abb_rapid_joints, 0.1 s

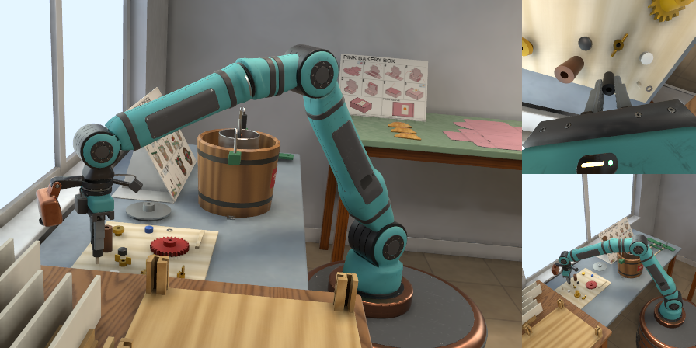R joints -40 27 84 0 68 1, 706 544 62, 0 0 -100, -64 77 -1, 20. Base. Camera 168 1664 645, 15 -94 -31, -98 -18 8
MoveAbsJ [-40.2,27.2,84.0,-0.4,68.4,0.6], vmax, fine, tool0;
g_MoveTo 19.6;
Set_base [0.0,0.0,0.0];

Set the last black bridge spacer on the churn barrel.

MoveAbsJ [-39.6,23.5,85.1,-0.4,71.1,0.9], vmax, fine, tool0;
g_MoveTo 0.0;
